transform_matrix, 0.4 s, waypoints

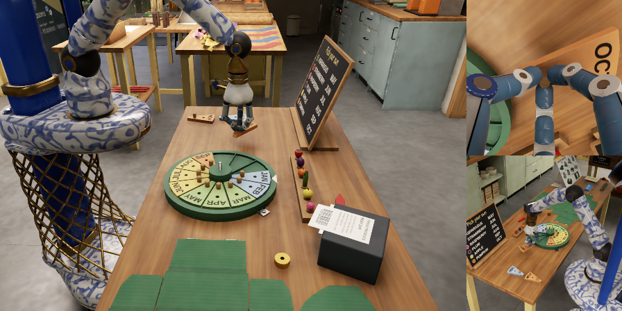R 544 72 74, -1 7 -100, 78 63 4, 7, tips 0 -11 145, 10 6 146, -10 6 146. Base. Camera 824 -860 527, -26 83 -50, 95 30 0
matrix: -0.630 0.776 -0.009 0.544 0.774 0.629 0.070 0.072 0.060 0.037 -0.998 0.074; gripper: 0.007; thumb: 0.000 -0.011 0.145; index: 0.010 0.006 0.146; middle: -0.010 0.006 0.146
base: 0.000 0.000 0.000

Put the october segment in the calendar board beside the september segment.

matrix: -0.887 0.462 -0.021 0.545 0.459 0.884 0.088 -0.051 0.059 0.069 -0.996 0.075; gripper: 0.000; thumb: 0.000 0.002 0.138; index: -0.008 -0.004 0.134; middle: 0.007 -0.005 0.135
